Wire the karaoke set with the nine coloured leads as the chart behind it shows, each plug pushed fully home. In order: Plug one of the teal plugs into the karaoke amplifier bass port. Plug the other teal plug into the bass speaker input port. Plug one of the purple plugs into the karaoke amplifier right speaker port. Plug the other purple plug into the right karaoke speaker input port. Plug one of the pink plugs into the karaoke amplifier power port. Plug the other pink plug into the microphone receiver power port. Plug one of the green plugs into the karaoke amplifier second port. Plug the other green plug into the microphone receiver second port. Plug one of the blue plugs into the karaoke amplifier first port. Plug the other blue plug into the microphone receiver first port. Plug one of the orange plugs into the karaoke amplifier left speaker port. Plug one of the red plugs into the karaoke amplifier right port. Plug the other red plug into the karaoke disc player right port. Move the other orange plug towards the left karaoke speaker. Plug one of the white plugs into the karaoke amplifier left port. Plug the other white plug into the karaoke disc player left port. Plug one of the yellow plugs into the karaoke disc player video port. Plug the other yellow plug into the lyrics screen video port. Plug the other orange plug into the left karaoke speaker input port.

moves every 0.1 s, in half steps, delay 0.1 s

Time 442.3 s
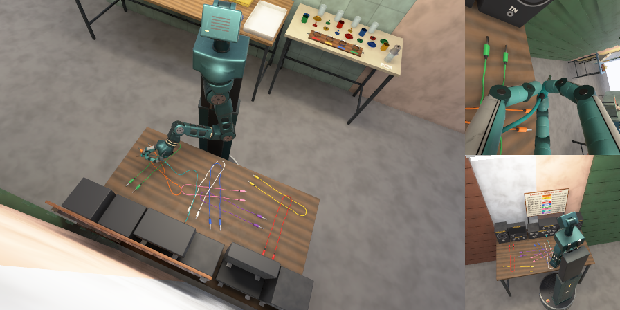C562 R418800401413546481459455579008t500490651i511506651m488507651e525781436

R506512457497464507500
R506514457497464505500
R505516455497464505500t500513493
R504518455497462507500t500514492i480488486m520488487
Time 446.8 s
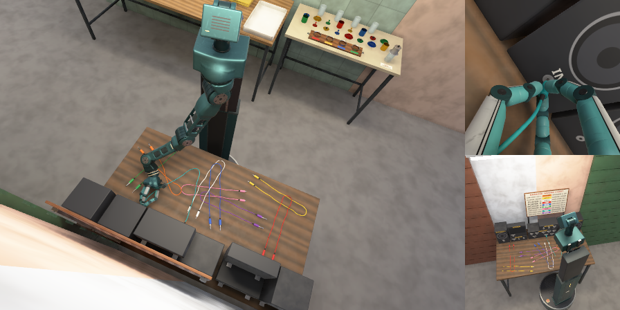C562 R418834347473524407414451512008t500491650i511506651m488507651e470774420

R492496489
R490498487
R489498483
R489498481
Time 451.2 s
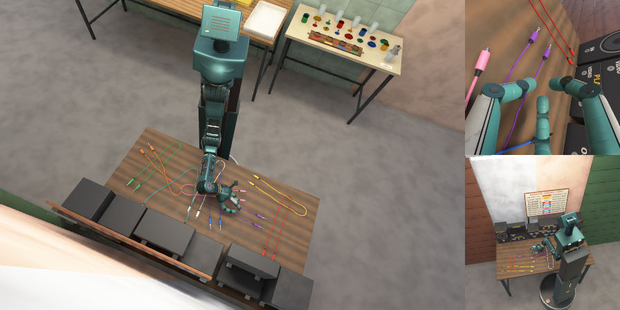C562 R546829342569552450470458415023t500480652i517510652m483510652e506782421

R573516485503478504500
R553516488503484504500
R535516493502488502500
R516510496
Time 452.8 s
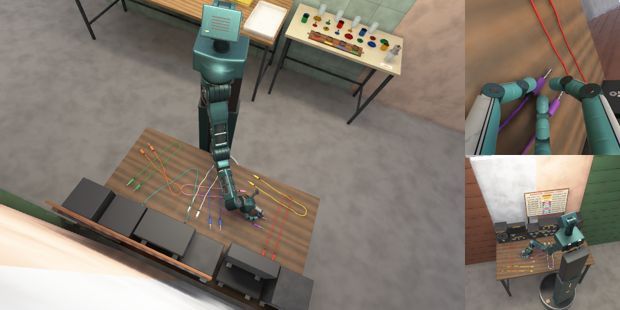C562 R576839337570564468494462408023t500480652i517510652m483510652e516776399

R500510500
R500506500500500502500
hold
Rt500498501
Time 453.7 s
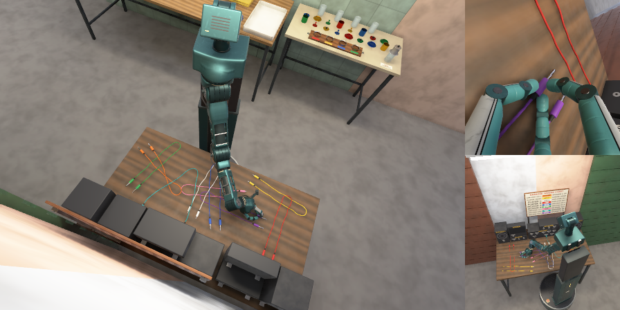C562 R576841337570564468494462408015t500485652i513508652m486508653e517775398

Rt500498500
Rt500503499i498499498m504498498
Rt500506498i495497496m508495496
Rt500509497i492495495m512493495
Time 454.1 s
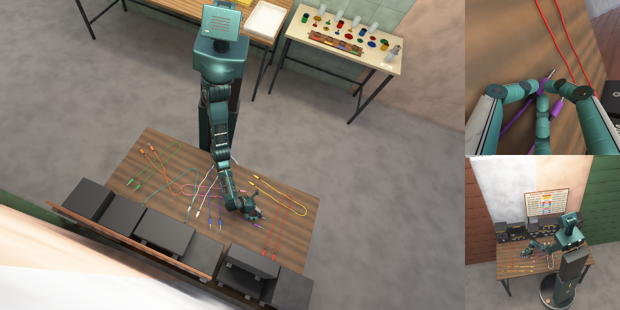C562 R576841337570565468494462408012t500485652i510506651m486508652e517775398

R500498500
R500490500i496498498
R500480500t500506497i501500500m509495495
R500472500i503502502m507496496
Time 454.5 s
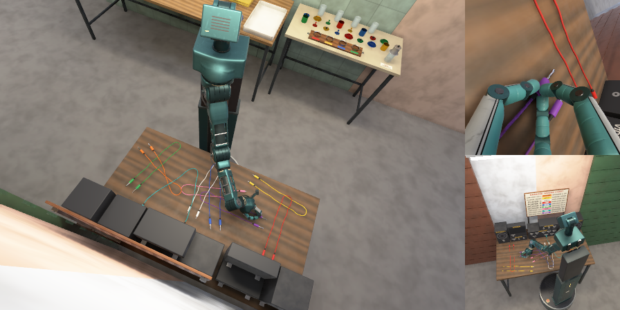C562 R576839337569565469494462408006t500486652i504502648m487507652e517775399

R500466500
R500466500t500503499i504502502m504497498
R500478500
hold
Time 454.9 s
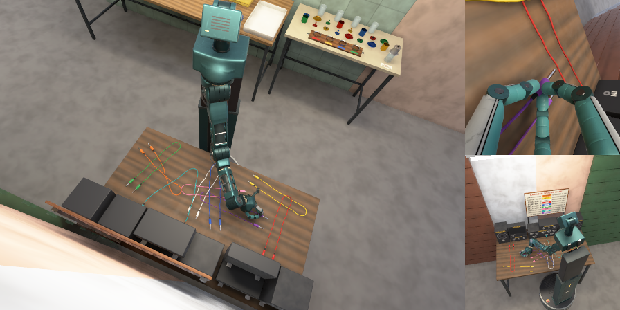C562 R576833337569565468494462408009t500486652i507504650m487508652e516776401

hold
hold
R482492486500506498500
R462486475500514498500
R448488465500522500500
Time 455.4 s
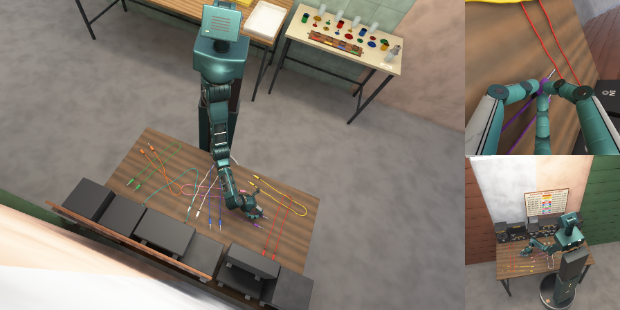C562 R575832336569564467492462408010t500485652i508505650m487508652e516776401

R444492464500524500500
R453500468500520500500
R467506479500514500500
R484506488
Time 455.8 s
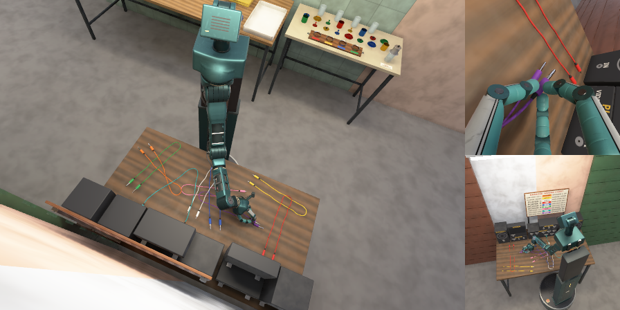C562 R563830327563564456477462411010t500485652i508505650m487508652e512777401

R495502497
hold
hold
hold
R521504491500490500500
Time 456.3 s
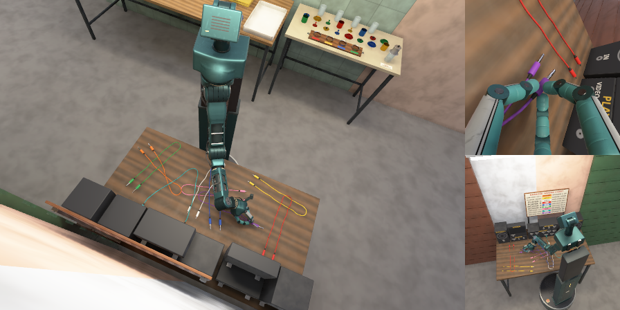C562 R561831326562564455475462411010t500485652i508505650m487508652e511777401

R542508484500480500500
R548512481500476500500t500505498i499500500m504496498
R540516484500480500500t500505497i498499499m505496497
R527518490500486500500t500506497i497498498m507495496
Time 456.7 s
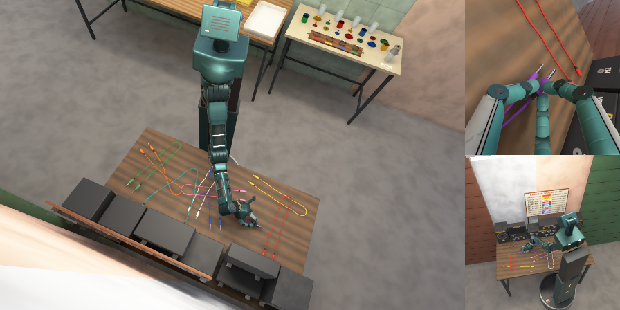C562 R568833324567564463486462409010t500486652i508505650m487508652e515772392

R516520496500492500500t500507497i497498498m508494496
R506516499t500505497i499499499m507495496
R502512500t500503499i501501501m504497498
R500514500t500501500i501501501m501499500
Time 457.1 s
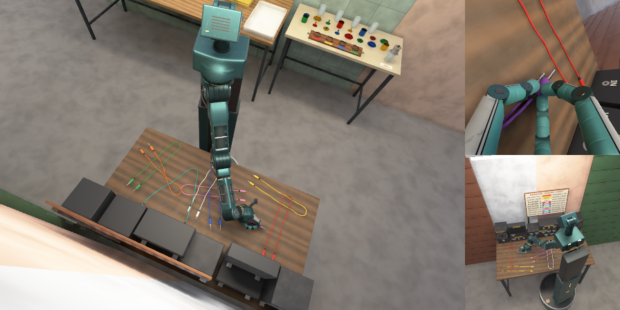C562 R573837323570564468492462408007t500486652i506503648m487508652e518767385

R500514500t500499500m499500500
R502514500500500500500t500499500i501501500m499501500
R504512499500500498500
R504508501
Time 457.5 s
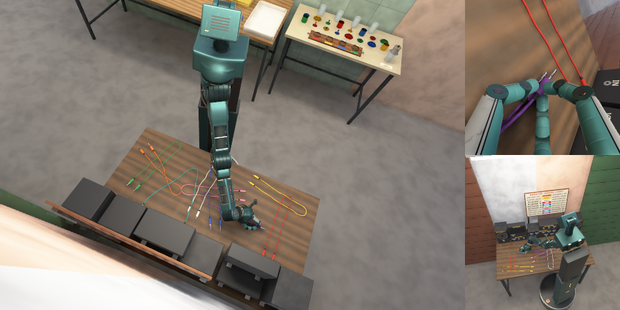C562 R573838322570563467492461408013t500484652i510506650m485509653e518765382

hold
hold
Rt500502500i503502502m503499500
Rt500504500i504502502m504497500
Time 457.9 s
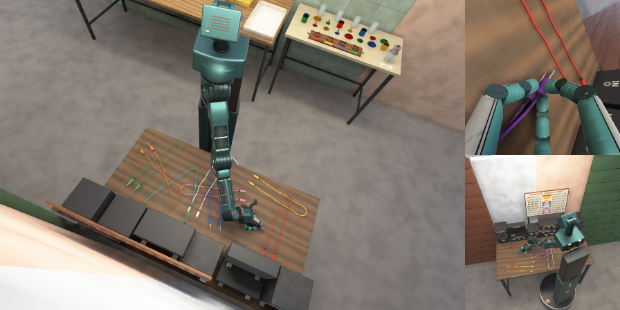C562 R573839322571562467492461408013t500485652i510506650m485509653e518766382

Rt500504500m501500500
Rt500501499i498499499m503498498
Rt500503498i492495497m507496496
Rt500504497i490495495m509495495
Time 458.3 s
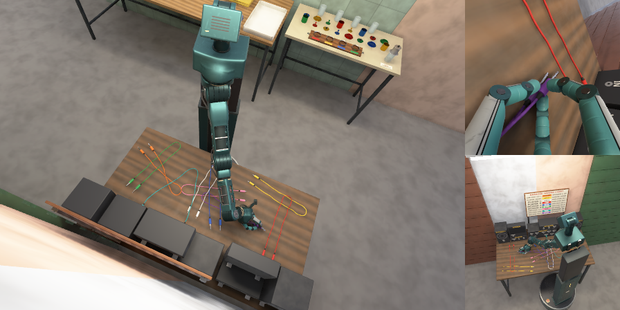C562 R573839322571563467492461408013t500487652i513508652m486508653e518766382

R500500500m508496496
R500496500m508496496
R500488500m507497497
R500480500i493496497m508497497
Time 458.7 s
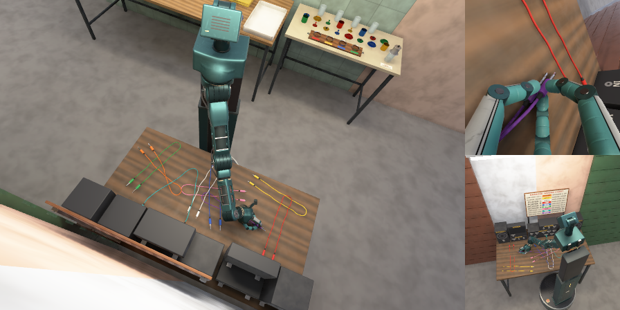C562 R573839322570563467492461408011t500487651i511506651m487507652e518766383

R500472500i494497497m508497496
R500470502m508497496
R500472500m508497497
R500484500m507498497
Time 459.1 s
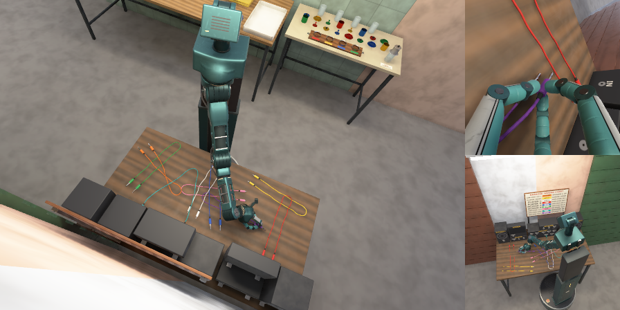C562 R573833322570563467492461408011t500487651i511506651m487507652e517768386

Rm508498497
R500498500m508498497
Rm508498497
Rm508498497
R500496500t500505498i492495496m510496495
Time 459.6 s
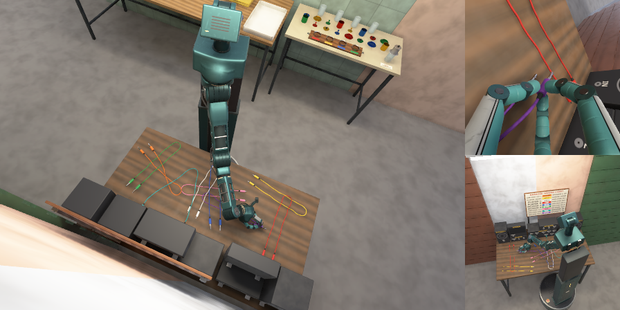C562 R573831322570563467492461408011t500487651i511506651m487507652e517769387

R501476506498502498500t500510495i485492491m517493490
R500452512497506494500t500514493i481490488m521490487
R496424517493510491500m520491488
R490404516486510488500t500515491i479488485m523489485
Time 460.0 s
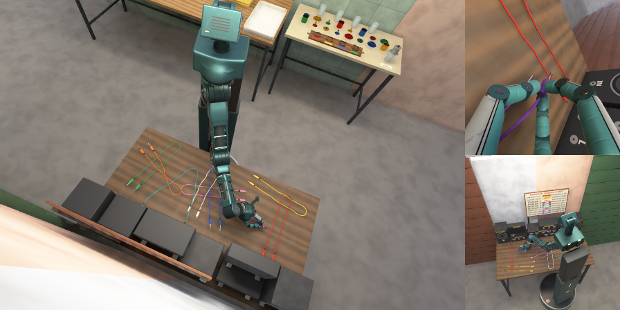C562 R573824324571561464488460409009t500488651i510506651m488507652e515773394

R484396513482510486500t500517490i477487483m525488483
R481394507480508485500t500519489i475486480m528486480
R478396503478506485500m528486480
R478396499475504483500m528487480
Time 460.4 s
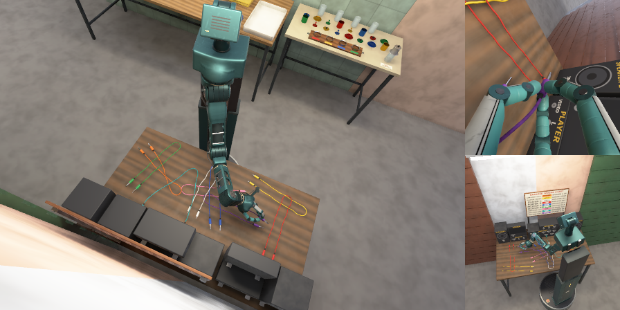C562 R570804326573550453479451415008t500488651i510506650m488507652e512777402

R478396499473502484500m528487480
R476396500473502482500m528487480
R476396501473500482500m528487480
R476398501473500482500m528487480
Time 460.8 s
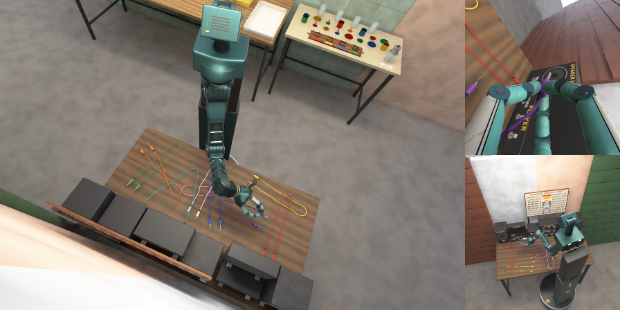C562 R565781326576531443470439426008t500488651i510506650m488507652e510779406

R476398501473500482500m528487480
R474396502475498479500i475486480m528487480
R474398504475496479500m528487480
R475398506475496479500m528487480
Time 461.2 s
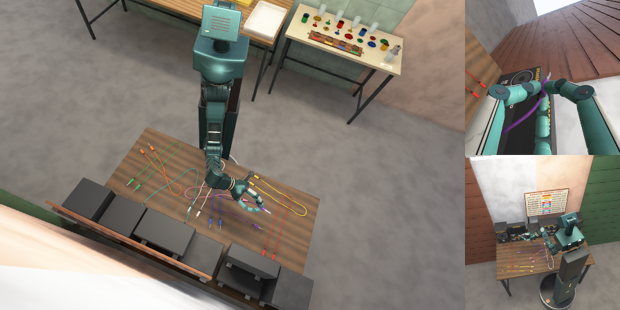C562 R560758326579509440462431439008t500488651i510506650m488507652e507778404

R475398508477496479500m528487480
R475398508478496477500m528487480
R475398510478494477500m528487480
R473398512479494479500m528487480
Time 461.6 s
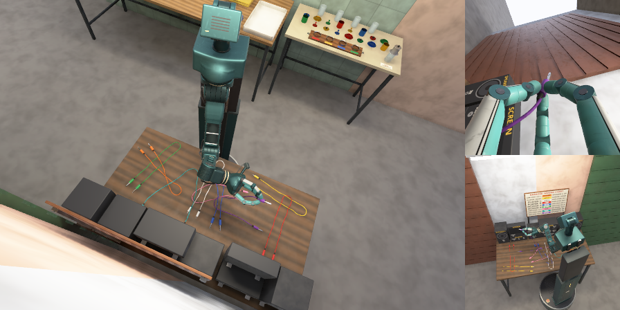C562 R554732328581484443451428451008t500488651i510506650m488507652e503775398

R473400512481494479500m528487480
R474400514482494476500t501518489m528487480
R472398514482494476500t501518489i475486480m528488480
R472398516485496478500t501518489i474486480m528488480
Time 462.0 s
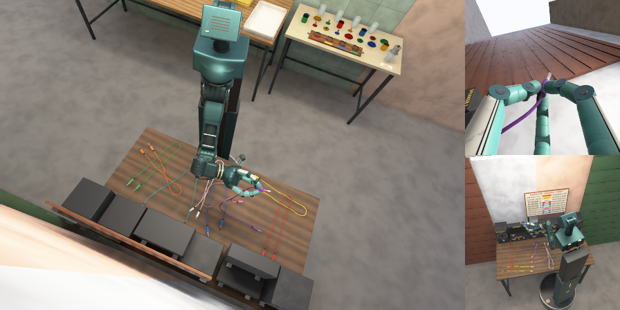C562 R549712331579466450443430458008t500488651i510506650m488507652e500772392

R472398516485496478500i474486480m528488481
R472398518485494478500i474486480m528488481
R474400518487494480500i474486480m528488481
R474400518489496481500i474486480m528488481
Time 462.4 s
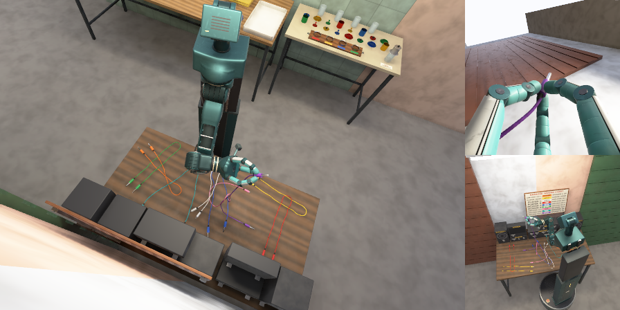C562 R542690335574448457433435463008t500488651i510506650m488507652e495766383

R474400518491498481500t501518490i474486480m528488481
R475398520491498481500t501518490i474486480m528488481
R475398520491498481500t501518490i474486480m528488481
R475398520491500483500i474486480m528488481
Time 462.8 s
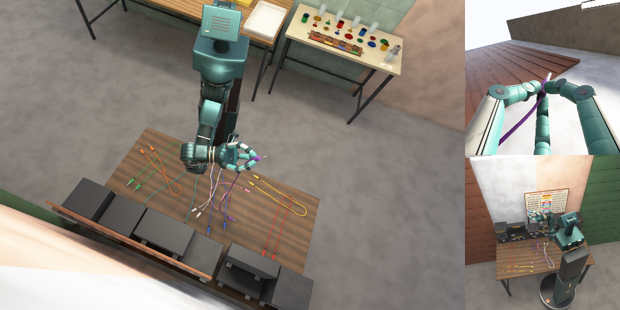C562 R536664340566435464425443466008t500488651i510506650m488507652e489754371

R477398520494502485500i474486480m528488481
R479398521494502487500t501518489i474486479m528488480
R481396523494504489500t501518489i474486479m528488480
R481396523497506490500t501518490i474486480m528488481
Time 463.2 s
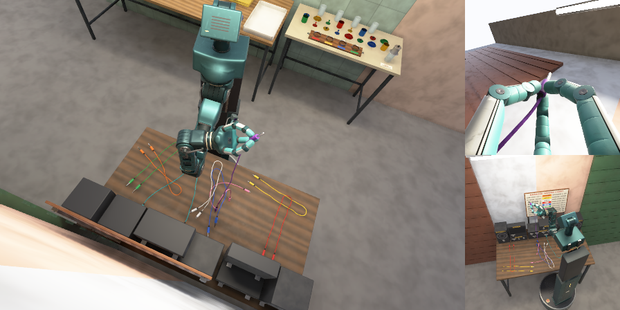C562 R531642344559427466419450469008t500488651i510506650m488507652e483739362

R483396525497510492500t501518490i474486480m528488481
R486400526497512492500t501518490i474486480m528488481
R489410524497512494500t501513494i480490486m522492487
R491422520500512498500t501511494i481490487m521493488
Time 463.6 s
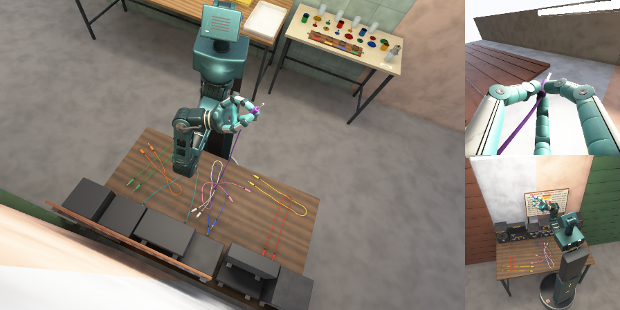C562 R527622349553423464415453475008t500488651i510506650m488507652e479724356

R494442515500510500500t501512494i481490487m521493488
R498460512500506500500t501512493i481490486m521493488
R499480506500504498500t501512493i481490486m521493488
Rt501512493i481490486m521493488
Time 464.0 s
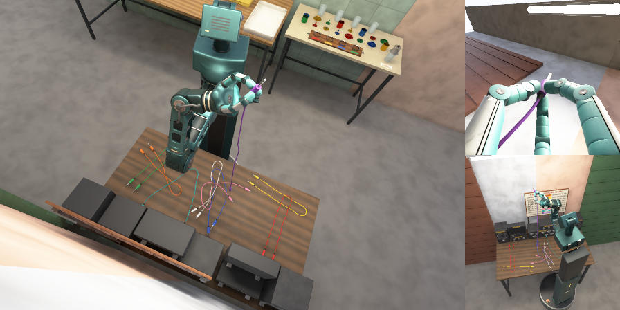C562 R526609352550423461413454481008t500488651i510506650m488507652e475708354

R500500498t501512494i481490487m521493488
Rt501512494i481490487m521493488
Rt501512494i481490486m521494488
Rt501512494i480490487m521494489
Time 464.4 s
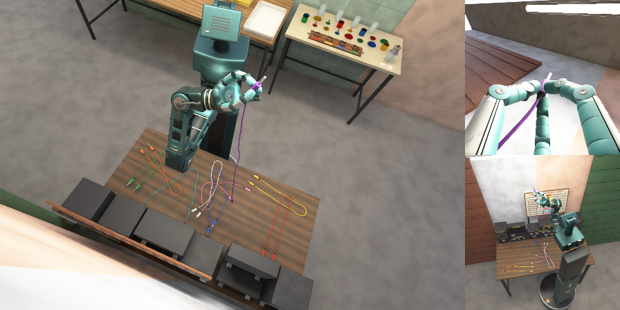C562 R526608352549422460413454482008t500488651i510506650m488507652e475708354

Rt501512494i480490487m521494489
Rt501512494i480490486m521494488
Rt501512494i480490486m521493488
Rt501512494i480490486m521494488
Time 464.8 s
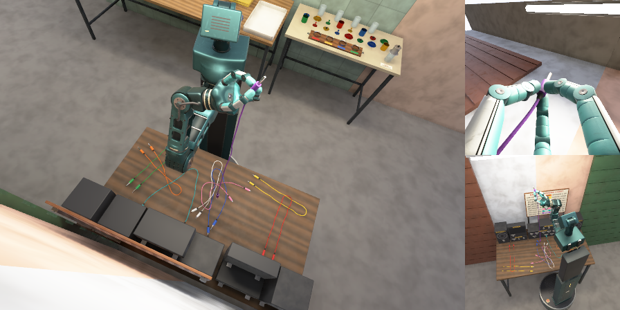C562 R526608352549422460413454482009t500488651i510506650m488507652e475708354

Rt501512494i480490486m521494488
Rt501512494i480490486m521494488
Rt501512494i480490486m521494488
Rt501512494i480490486m521494488
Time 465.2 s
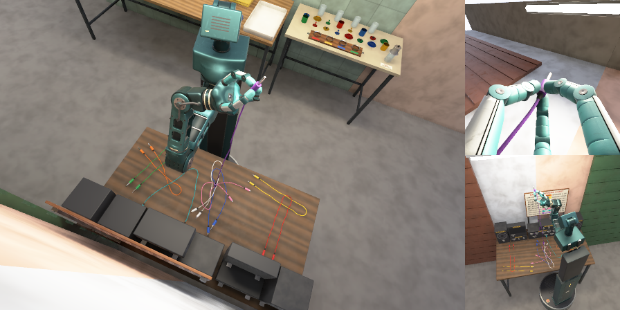C562 R526608352549422460413454482009t500488651i510506650m488507652e475708354

Rt501512494i480490486m521494488
Rt501512494i480490486m521494488
Rt501512494i480490486m521494488
Rt501512494i480490486m521494488
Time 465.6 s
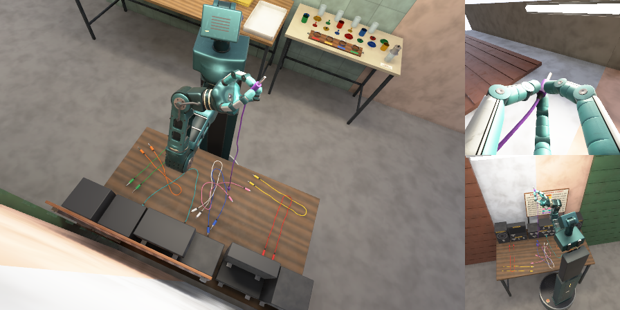C562 R526608352549422460413454482009t500488651i510506650m488507652e475708354

Rt501512494i480490486m521494488
Rt501512494i480490486m521494488
Rt501512494i480490486m521494488
Rt501512494i480490486m521494488
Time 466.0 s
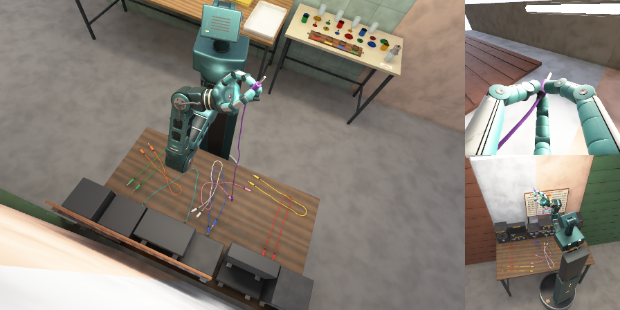C562 R526608352549422460413454482009t500488651i510506650m488507652e475708354

Rt501512494i480490486m521494488
Rt501512494i480490485m521494488
Rt501512494i480490485m521494488
Rt501512494i480490485m521494488
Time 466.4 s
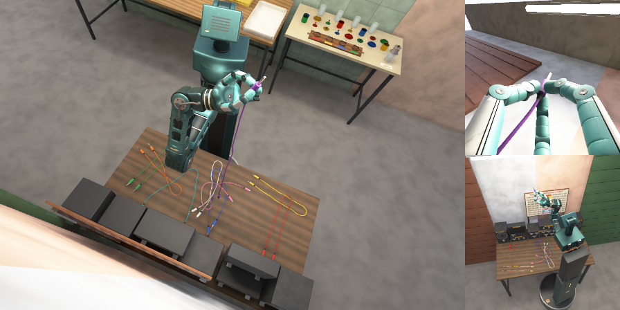C562 R526608352549422460413454482008t500488651i510506650m488507652e475708354

Rt501512494i480490486m521494488
Rt501512494i480490486m521494488
Rt501512494i480490486m521494489
Rt501512494i480490486m521494489
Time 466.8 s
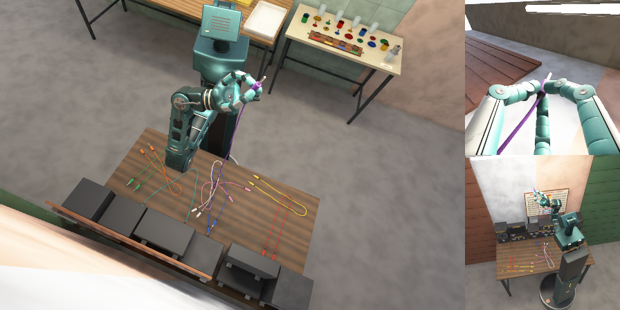C562 R526608352549422460413454482008t500488651i510506650m488507652e475708354

Rt501512494i480490485m521494488
Rt501511494i480490485m521494488
Rt501511494i480490485m521494488
Rt501511494i480490485m521494488
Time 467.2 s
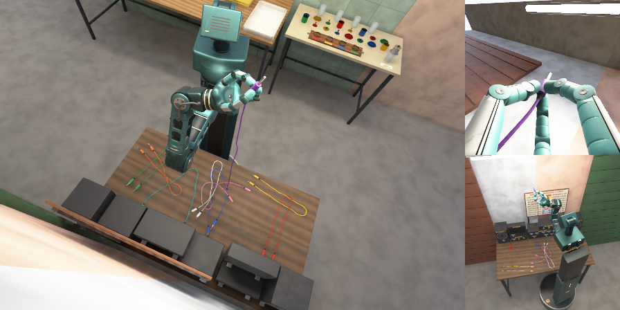C562 R526608352549422460413454482008t500488651i510506650m488507652e475708354

Rt501511494i480490485m521494488
Rt501511494i480490485m521494488
Rt501511494i480490485m521494488
Rt501511494i480490485m521494488
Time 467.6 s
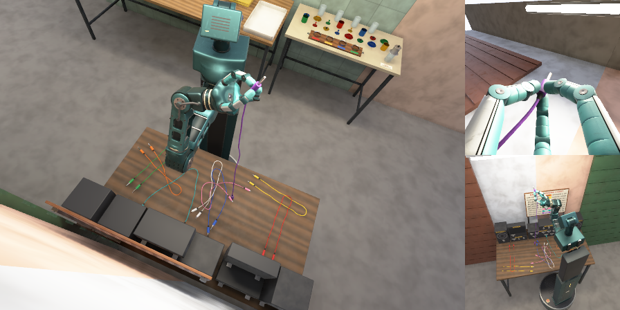C562 R526608352549422460413454482008t500488651i510506650m488507652e475708354

Rt501511495i480490486m521494489 B496500492
Rt501511495i480490486m521494489 B488500477
Rt501511494i480490485m521494488 B479501459
Rt501512494i480490486m521494489 B472501445
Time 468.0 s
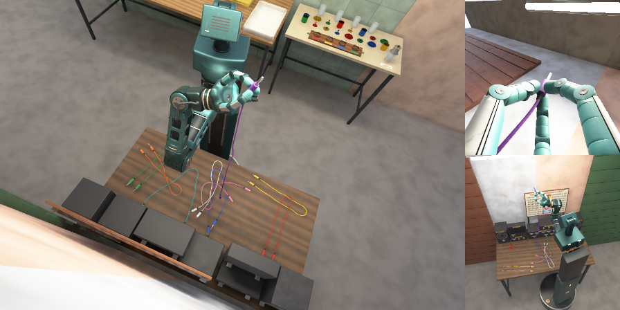C562 R523608352548422459412454484009t500488651i510506650m488507652e472708357

R495496517t501512494i480490486m521494489 B469502439
R499496511t501511494i480490485m521494488 B470502441
Rt501511494i479490485m521494488 B474501450
Rt501511494i479490485m521494488 B481501466
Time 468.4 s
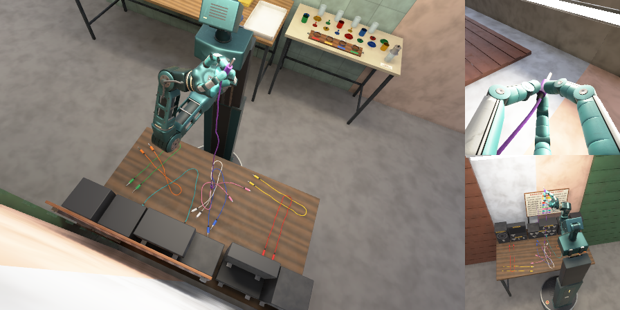C562 R508608367540422452411455500008t500488651i510506650m488507652e459708377

Rt501511494i479490485m521494488 B491500483
R502502488t501511494i479490485m521494488
Rt501511494i479490485m521494488
R498502495t501511494i479490485m521494488
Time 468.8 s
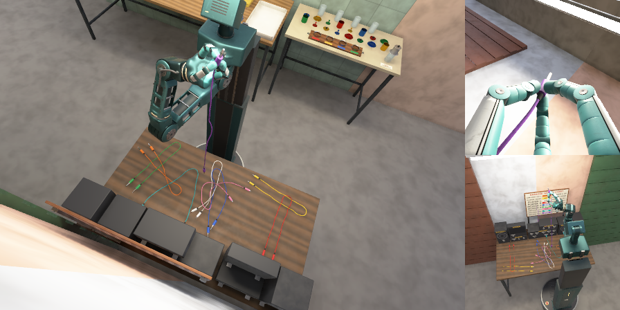C562 R504608371537422449411454505008t500488651i510506650m488507652e455708386

Rt501511494i479490485m521494488
Rt501511494i479490485m521495488
Rt501511494i479490485m521495488
Rt501511494i479490485m521495488
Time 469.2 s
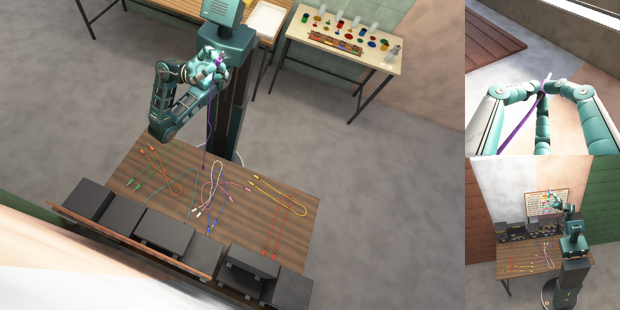C562 R504608371537422449411454505008t500488651i510506650m488507652e455708385

Rt501511495i479490486m521495489
Rt501511495i479490486m521495489
Rt501511495i479490486m521495489
Rt501511494i479490485m521495489
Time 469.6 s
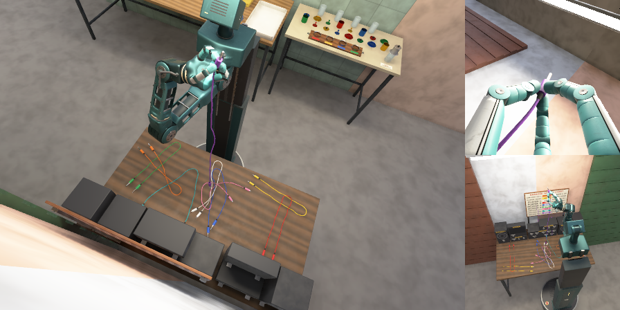C562 R504608370537422449411454505009t500488651i510506650m488507652e455708385

Rt501511494i479490485m521495489
R485504506502502499500t501511494i479490485m521495489
R460510513504506500500t501511494i479490485m521495489
R433516522507514501500t501511494i479490485m521495489
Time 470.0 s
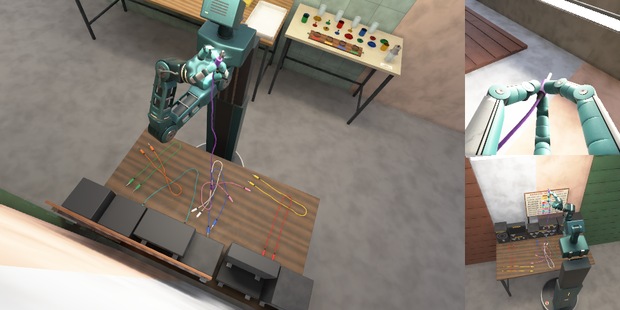C562 R503608371536423448411455505008t500488651i510506650m488507652e454708387

R418518531510520502500t501511494i479490485m521495489
R416520537511522500500t501511494i479490485m521495489
R417522536513522499500t501511494i479490485m521495489
R420522531514522496500t501511494i479490485m521495489
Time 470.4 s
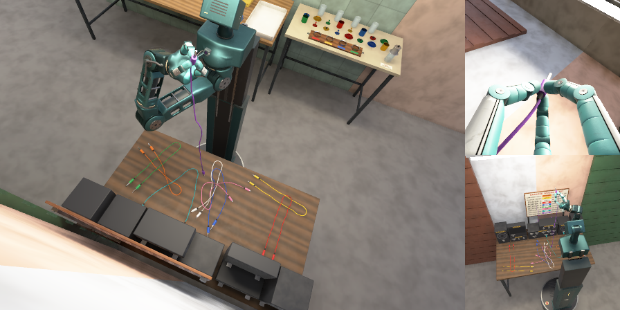C562 R486612376530427439413453514008t500488651i510506650m488507652e439709402

R420522526513524494500t501514493i477488483m524493487
R418522527513524494500t501511494i479490485m521495489
R417522530512524493500t501511494i479490485m521495489
R416522532509522492500t501511495i479490485m521495489
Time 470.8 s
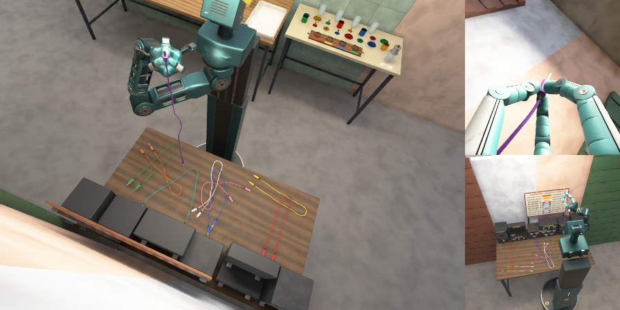C562 R468618382516433428415454524008t500488651i510506650m488507652e428712422

R420524531509522492500t501511495i479490485m521495489
R421524528509524490500t501511494i479490485m521495489
R421524528506524489500t501511494i479490485m521495489
R419526529506522489500t501511494i479490485m521495489
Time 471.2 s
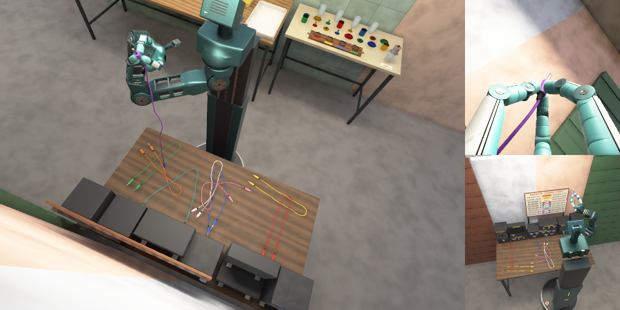C562 R450623389498438422417458535009t500488651i510506650m488507652e424716438

R419526529505522487500t501511494i479490485m521495489
R419528529503524486500t501511494i479490485m521495489
R421528528501524487500t501511494i479490485m521495489
R420530526501522487500t501511495i479490485m521495489
